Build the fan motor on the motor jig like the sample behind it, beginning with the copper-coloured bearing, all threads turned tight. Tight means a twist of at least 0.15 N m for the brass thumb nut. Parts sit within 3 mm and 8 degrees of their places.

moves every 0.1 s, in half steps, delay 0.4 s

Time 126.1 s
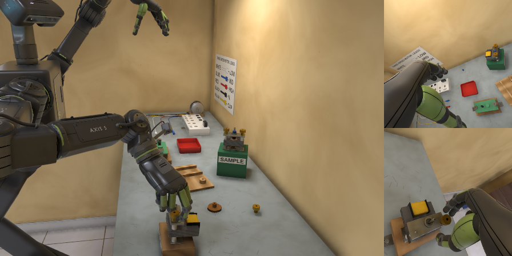C519 R489601404502600499580497440042t515518624i524575625m506575625r490540566l479539559e416546363 L459501531499600500410499457096t515512623i521394624m504394625r487393622l472396602e394484576

R468500462m498495499
R466500463m497488498
R468500466i498497500m497486498
R492500468i496490499m498492498
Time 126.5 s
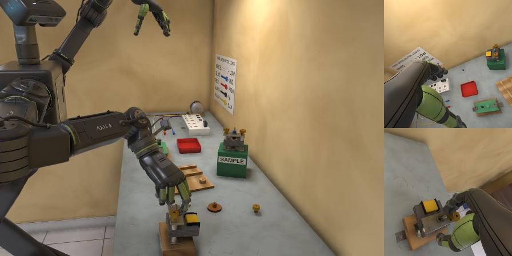C519 R486600409503600499580497440045t515518624i524576625m509581626r490540566l479539559e417546363 L460501531499600500410499457096t515512623i521394624m504394625r487393622l472396602e394484576

R523498479i497488499m499500500
R549498518i499497500m501503501
R554500560i500501500
R524500564
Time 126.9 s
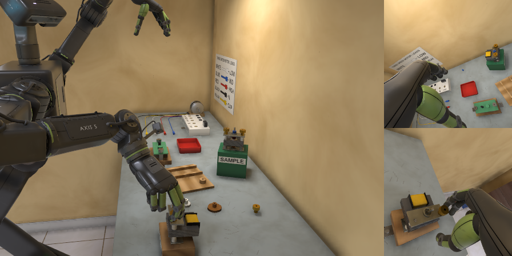C519 R481600401503600498580497440047t515518624i526585626m507575625r490540566l479539559e408542360 L460501530499600500410499457096t515512623i521394624m504394625r487393622l472396602e394484576

R486498542i501501500
R466496511
R465494485
R468496471
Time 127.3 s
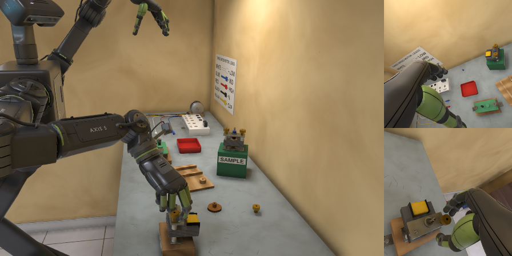C519 R488601404502600499580497440042t515518624i523575625m506576625r490540566l479539559e416546363 L459501531499600500410499457096t515512623i521394624m504394625r487393622l472396602e394484576

R468500462
R465500460m495489498
R467500466m496485497
R492500466i496490500
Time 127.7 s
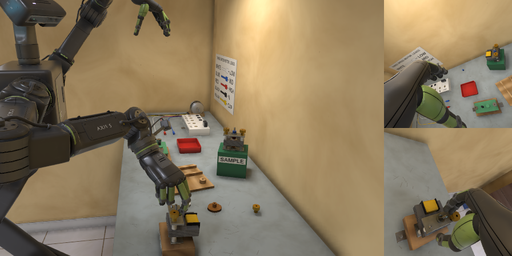C519 R486600409503600499580497440045t515518624i524576625m509580626r490540566l479539559e417546363 L460501531499600500410499457096t515512623i521394624m504394625r487393622l472396602e394484576

R520498472i497488500m500499500
R525498484i499496500m501503501
R512500495i500501500
hold
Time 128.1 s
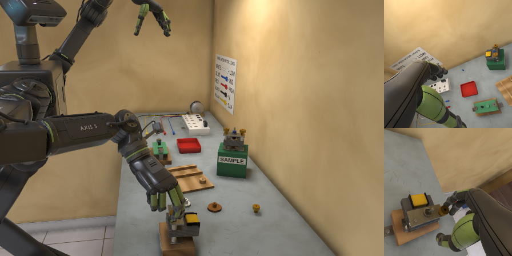C519 R481600401503600498580497440047t515518624i526585626m506576625r490540566l479539559e408542360 L460501530499600500410499457096t515512623i521394624m504394625r487393622l472396602e394484576

hold
R521496537
R541496571
R524498568
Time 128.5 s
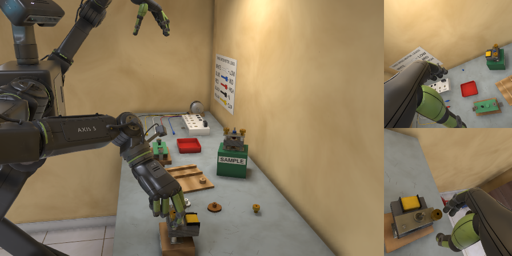C519 R484601397502600499580497440042t515518624i523574626m506575625r490540566l479539559e407542360 L460501531499600500410499457096t515512623i521394624m504394625r487393622l472396602e394484576

R488498542
R469498510
R465496485
R467498473
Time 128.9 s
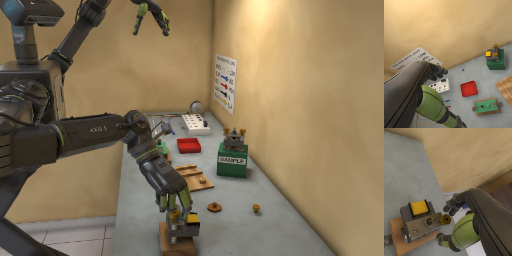C519 R488601404503600499580497440043t515518624i523576626m506576625r490540566l479539559e416546363 L459501531499600500410500457096t515512623i521394624m504394625r487393622l472396602e394484576

R467500464
R466500463m497488498
R468500466m497486497
R494500469i497489499m499493499
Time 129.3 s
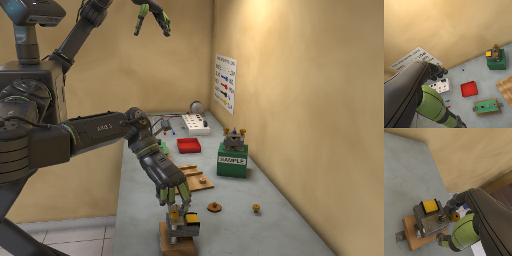C519 R486601409503600499580497440046t515518624i523576626m509581626r490540566l479539559e417546363 L460501531499600500410499457096t515512623i521394624m504394625r487393622l472396602e394484576

R525498480i498489499m500500501
R551498519i500497500m501503501
R554498560i500501500
R522498563i501502500
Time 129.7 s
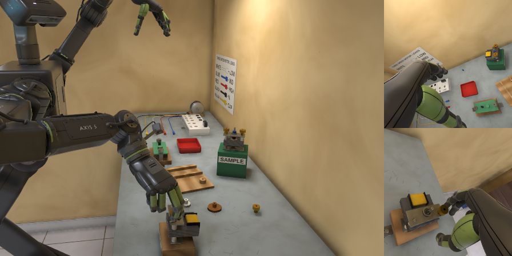C519 R481601401503600498580497440047t515518624i525584626m506575625r490540566l479539559e408542360 L460501530499600500410499457096t515512623i521394624m504394625r487393622l472396602e394484576

R486498542
R466496511
R465496485
R468498471
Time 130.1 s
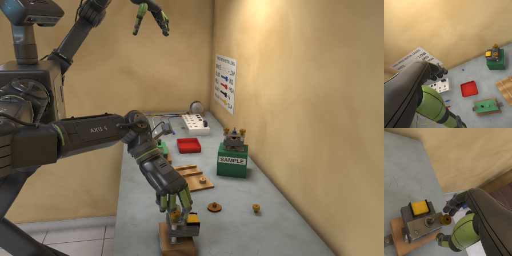C519 R489601404502600499580497440042t515518624i523575625m506576625r490540566l479539559e416546363 L459501531499600500410499457096t515512623i521394624m504394625r487393622l472396602e394484576

R468500462
R466500463m496488498
R468500466m497486498e463490489
R492500468i496490500e478496495
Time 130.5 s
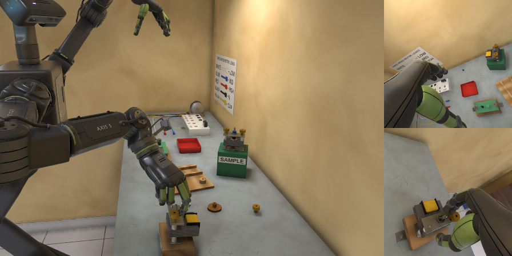C519 R486601409503600499580497440045t515518624i524576625m509581626r490540566l479539559e417546363 L460501531499600500410499457096t515512623i521394624m504394625r487393622l472396602e394484576

R525498480i497488500m499500500
R549498518i499496500m501503500
R554500560i500501500
R524500564
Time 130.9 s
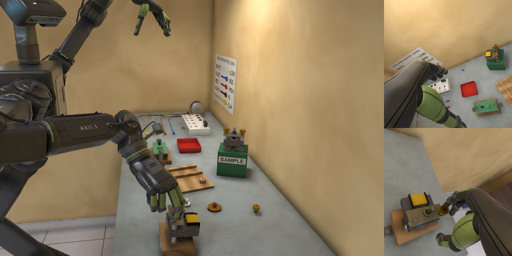C519 R481601401503600498580497440047t515518624i526585625m506575625r490540566l479539559e408542360 L460501530499600500410499457096t515512623i521394624m504394625r487393622l472396602e394484576

R487498541
R466496508
R465496485500500500500
R469498474m499499500
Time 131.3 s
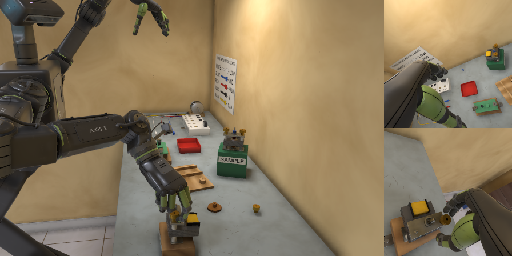C519 R488601404502600499580497440042t515518624i523574625m506576625r490540566l479539559e416546363 L459501531499600500410499457096t515512623i521394624m504394625r487393622l472396602e394484576

R467500464m498494500
R466500463m496488499
R468500466m497486498
R492498468i497489499
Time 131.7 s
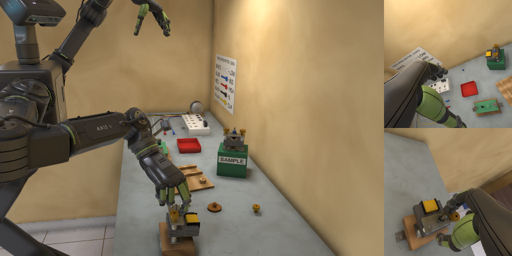C519 R486601409503600499580497440046t515518624i523576625m509581626r490540566l479539559e417546363 L460501531499600500410499457096t515512623i521394624m504394625r487393622l472396602e394484576

R524498477i498489499m499500500
R551498519i500497500m501503501
R555500562i501501501
R524498564
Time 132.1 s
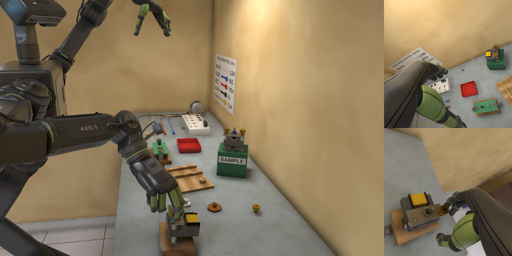C519 R481601401503600498580497440047t515518624i525584626m506575625r490540566l479539559e408542360 L460501530499600500410499457096t515512623i521394624m504394625r487393622l472396602e394484576

R486496542i500501500
R465496510
R463496484
R468498471
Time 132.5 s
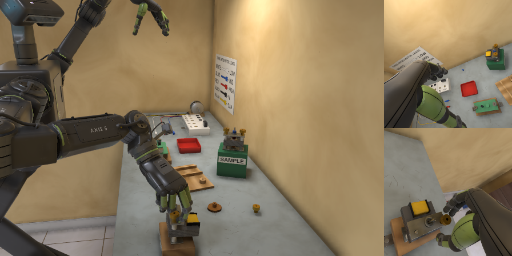C519 R489601404502600499580498440042t515518624i523575625m506576625r490540566l479539559e416546363 L459501531499600500410499457096t515512623i521394624m504394625r487393622l472396602e394484576

R468500462
R467502461m495488498
R469500465m496485497
R492498466i497490500
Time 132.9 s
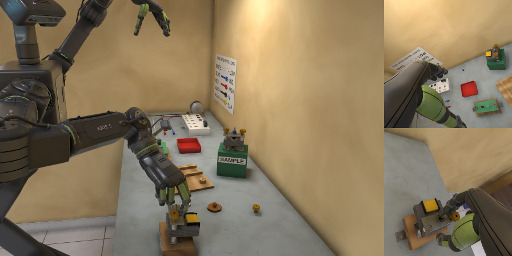C519 R486601409503600499580497440045t515518624i523576625m509581626r490540566l479539559e417546363 L460501531499600500410499457096t515512623i521394624m504394625r487393622l472396602e394484576

R523498479i498489499m501500500
R548498520i499497500m501503501
R555500562i500501500
R524500564
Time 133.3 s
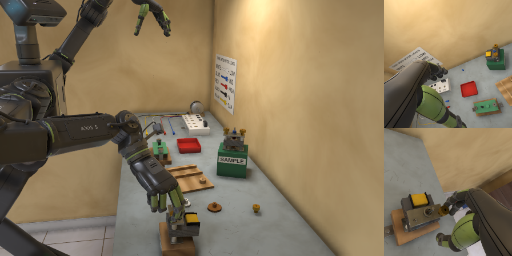C519 R481601401503600498580497440047t515518624i525585626m506575625r490540566l479539559e408542360 L460501530499600500410499457096t515512623i521394624m504394625r487393622l472396602e394484576

R487498541m500501500
R466496508
R463496484
R468498471
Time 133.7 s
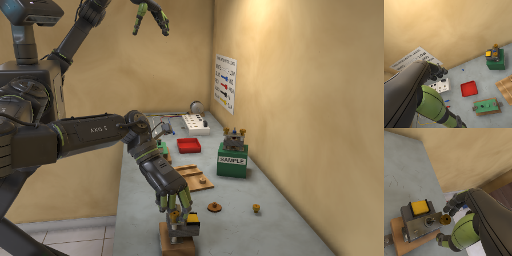C519 R488601404502600499580498440042t515518624i523575625m506575625r490540566l479539559e416546363 L459501531499600500410499457096t515512623i521394624m504394625r487393622l472396602e394484576

R467500464m498493499
R467500466m497487498
R468500466m497485498
R493498467i497489499
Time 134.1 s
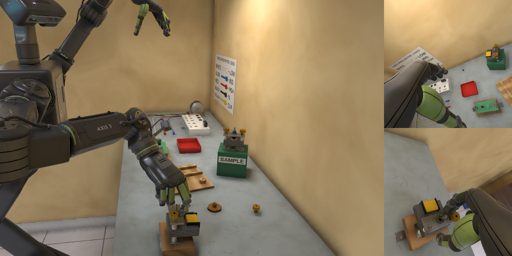C519 R486601409503600499580497440046t515518624i523576625m509582626r490540566l479539559e417546363 L460501531499600500410499457096t515512623i521394624m504394625r487393622l472396602e394484576

R520498472i497488499m499500500
R524498481i499496500m501503501
Ri500501500m501504500
Rm501502500
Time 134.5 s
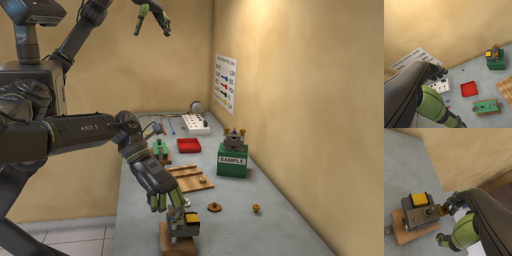C519 R481601401503600498580497440047t515518624i525585626m506575625r490540566l479539559e408541360 L460501531499600500410499457096t515512623i521394624m504394625r487393622l472396602e394484576

Ri501502500m500501500
R501496507
R523498538
R540498568
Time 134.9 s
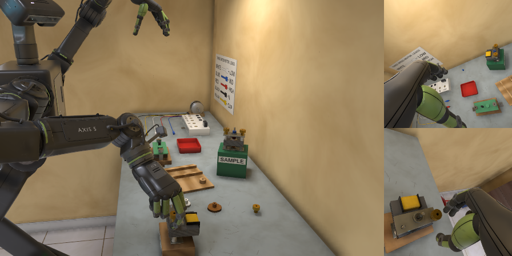C519 R484601397502600499580498440042t515518624i523574625m506575625r490540566l479539559e408541360 L460501531499600500410499457096t515512623i521394624m504394625r487393622l472396602e394484576

R521498566
R486498542
R469496510
R465496485
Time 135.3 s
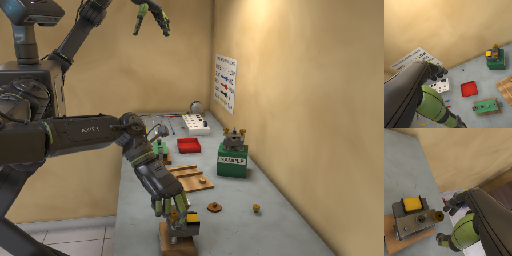C519 R486601400502600499580497440043t515518624i524576625m506576625r490540566l479539559e411543361 L459501531499600500410499457096t515512623i521394624m504394625r487393622l472396602e394484576

R468498471
R467500464m498495499
R465500460m496489498
R469500465499502502500m497485498e461488488
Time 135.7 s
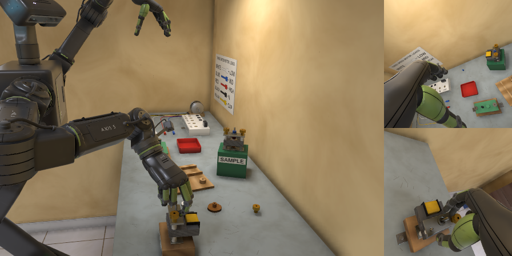C519 R487601410502600499580497440044t515518624i524576625m507577625r490540566l479539559e419547364 L460501531499600500410499457096t515512623i521394624m504394625r487393622l472396602e394484576

R492500466i496491500m498489498
R522498476i496487500m500499500
R548498517i499495500m500503501
R555500562i500499500
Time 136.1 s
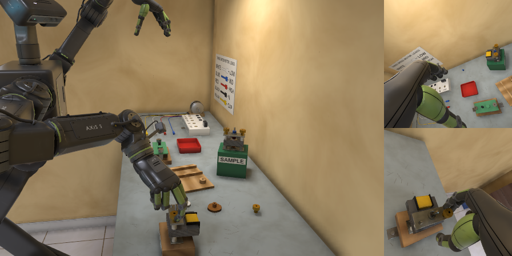C519 R483601404503600499580497441050t515518624i527584626m507582626r490540566l479539559e410542361 L460501531499600500410499457096t515512623i521394624m504394625r487393622l472396602e394484576

R525498566i501502500
R487498543
R467496509
R463496484
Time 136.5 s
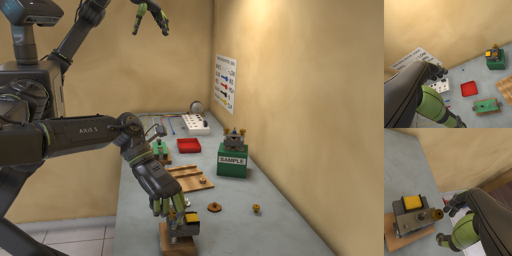C519 R485601400502600499580497440041t515517624i523574626m506574625r490540566l479539559e411544361 L459500530499600500410500457096t515512623i521394624m504394625r487393622l472396602e394484576

R468498471
R468500462
R464500457m495491498
R467500464m496486497
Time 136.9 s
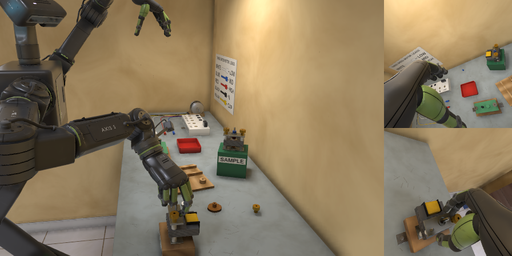C519 R487601410503600498580497440043t515518624i524576626m506577626r490540566l479539559e419547364 L460501531499600500410499457096t515512623i521394624m504394625r487393622l472396602e394484576

R490500460m499487497
R519500469i495488499m500497499
R548498517i498494499m501502501
R555500562i499499500
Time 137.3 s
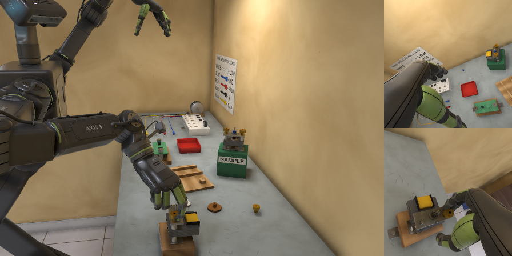C519 R483601405504600499581496441050t515518624i528581626m507584627r490540566l479539559e410543361 L460501531499600500410499457096t515512623i521394624m504394625r487393622l472396602e394484576

R524500568i500501500
R487498543m500501500
R467496509
R466496483
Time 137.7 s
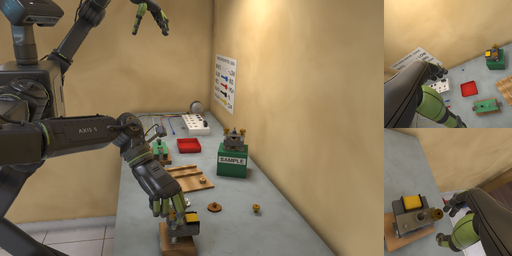C519 R485601400503600499580497440042t515517624i523575625m506574624r490540566l479539559e411544361 L459500530499600500409500457096t515512623i521394624m504394625r487393622l472396602e394484576

R468496471
R468500462
R465500456m495493499
R466500454m493487498
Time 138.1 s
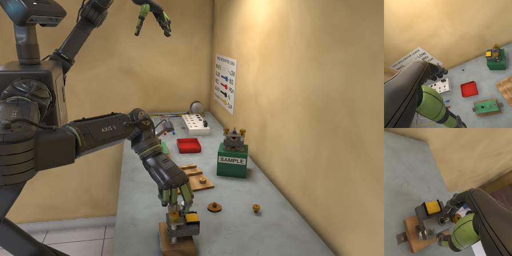C519 R487602410503600498580497440043t515518624i523576625m507577625r490540566l479539559e419547364 L460501531499600500410499457096t515512623i521394624m504394625r487393622l472396602e394484576

R488500455i498499500m496484497
R510500453i494493500m498487497
R518498476i496492500m500499500
Ri499498500m502504501
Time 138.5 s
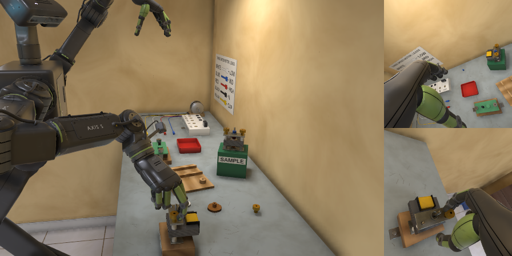C519 R483601405504600499581496442050t515518624i527578625m508587627r490540566l479539559e411543361 L461501532499600500410499457096t515512623i521394624m504394625r487393622l472396602e394484576

hold
Ri501501500m501503501 L502500505498500499500
hold
R501498507i500501500
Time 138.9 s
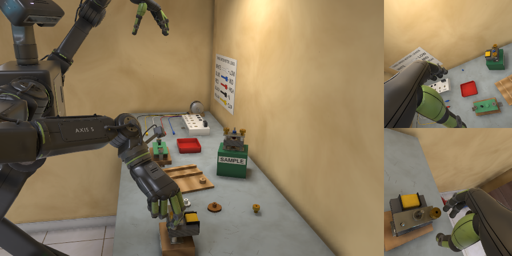C519 R483601396503600499580497440041t515517624i524576625m504571624r490540566l479539559e407541360 L459500530499600501409500458096t515512623i521394624m504394625r487393622l472396602e394484576

R521498537
R539498565
R522498564
R487498543
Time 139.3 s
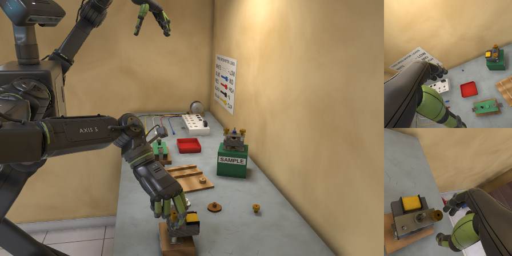C519 R484601397502600498580497440043t515518624i524576625m506576625r490540566l479539559e408542360 L460501531499600500410499457096t515512623i521394624m504394625r487393622l472396602e394484576

R469496510
R465496485
R468498471
R468500462
